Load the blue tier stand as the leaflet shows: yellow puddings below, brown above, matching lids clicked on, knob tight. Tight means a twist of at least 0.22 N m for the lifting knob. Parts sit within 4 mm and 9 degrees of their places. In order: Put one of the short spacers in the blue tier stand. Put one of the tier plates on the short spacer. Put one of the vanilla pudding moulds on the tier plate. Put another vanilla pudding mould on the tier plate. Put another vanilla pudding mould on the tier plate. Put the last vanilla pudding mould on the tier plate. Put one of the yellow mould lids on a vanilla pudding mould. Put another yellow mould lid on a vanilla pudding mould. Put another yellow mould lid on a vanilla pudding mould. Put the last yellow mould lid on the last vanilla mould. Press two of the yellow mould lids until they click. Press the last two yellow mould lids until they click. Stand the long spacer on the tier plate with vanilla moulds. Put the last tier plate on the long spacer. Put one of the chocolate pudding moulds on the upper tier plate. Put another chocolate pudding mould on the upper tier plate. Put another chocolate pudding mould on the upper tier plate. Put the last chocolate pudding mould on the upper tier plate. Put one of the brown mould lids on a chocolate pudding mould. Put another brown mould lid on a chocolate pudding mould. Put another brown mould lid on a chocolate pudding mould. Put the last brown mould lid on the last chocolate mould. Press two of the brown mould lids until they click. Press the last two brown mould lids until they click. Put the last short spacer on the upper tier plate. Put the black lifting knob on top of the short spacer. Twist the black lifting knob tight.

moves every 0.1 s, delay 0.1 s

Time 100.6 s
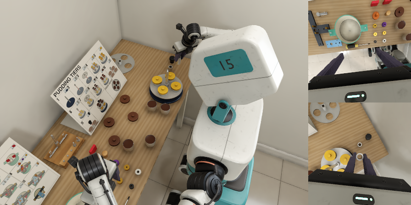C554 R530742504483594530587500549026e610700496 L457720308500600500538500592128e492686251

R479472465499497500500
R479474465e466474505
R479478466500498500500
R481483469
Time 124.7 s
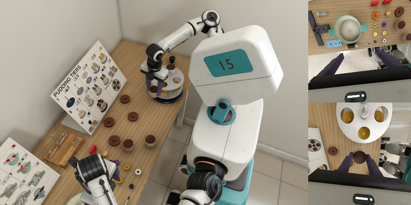C554 R499743451500600500584500446051e563670491 L457720308500600500538500592128e492686251

R525484535e537508512
R525499534e535515513
R517509524e523513509
R508514511
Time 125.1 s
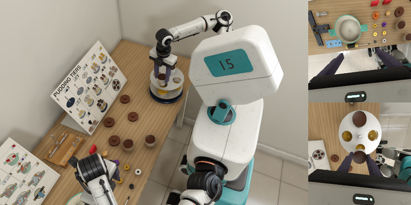C554 R508740464499600500584500446051e576674495 L457720308500600500538500592128e492686251

R503510503
hold
R500500500
hold
R499501500
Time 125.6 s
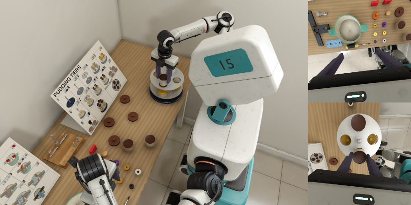C554 R510743466500600500584500446051e578676496 L457720308500600500538500592128e492686251

R500506500
R500511500
R500513500
R500513500
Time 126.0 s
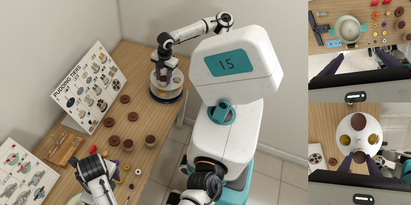C554 R510747466500600500584500446051e578677496 L457720308500600500538500592128e492686251

R500510499
R500507500
hold
R500501500
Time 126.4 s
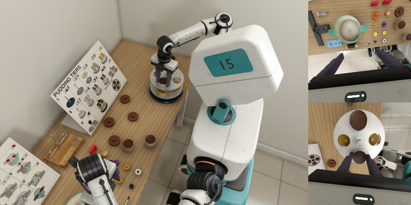C554 R510751466500600500584500446051e578679497 L457720308500600500538500592128e492686251

hold
hold
R500500500500500500513
hold
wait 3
